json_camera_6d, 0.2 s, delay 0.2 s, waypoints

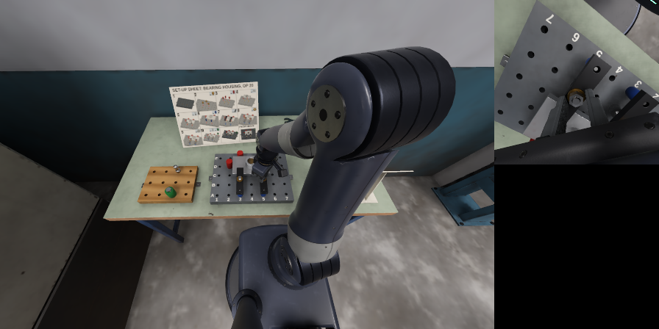R 68 50 689, 0 57 82, -60 66 -45, 29. Base. Head -1 55. Camera 694, 0 -57 -82
{"arm": {"position": [0.068, 0.050, 0.689], "rotation": [0.797, 0.496, -0.346, -0.604, 0.657, -0.451], "gripper": 0.029}, "base": [0.000, 0.000, 0.000], "head": [-0.023, 0.967]}

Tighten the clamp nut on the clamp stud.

{"arm": {"position": [0.069, 0.051, 0.689], "rotation": [0.960, -0.229, 0.159, 0.278, 0.788, -0.548], "gripper": 0.029}, "base": [0.000, 0.000, 0.000], "head": [-0.022, 0.966]}
